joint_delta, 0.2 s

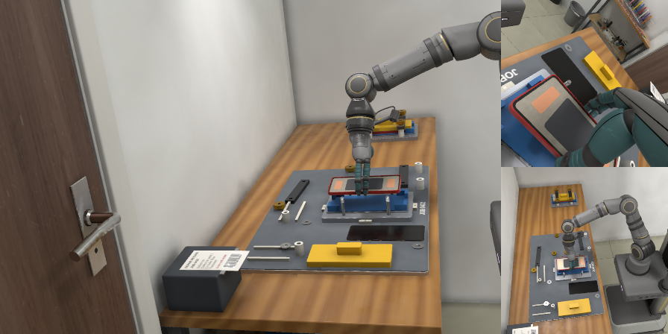R joints 63 30 62 100 4 65 -96, 450 -10 841, 5 -13 -99, 1 99 -13, 70, tips 14 0 104, 17 81 105, 3 83 105. Torso joints 389. Base. Camera 285 1287 1338, 30 -90 -31, -95 -27 -14

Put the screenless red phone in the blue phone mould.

R513503494527495480484485t501524499i499481500m501495500 B500500500
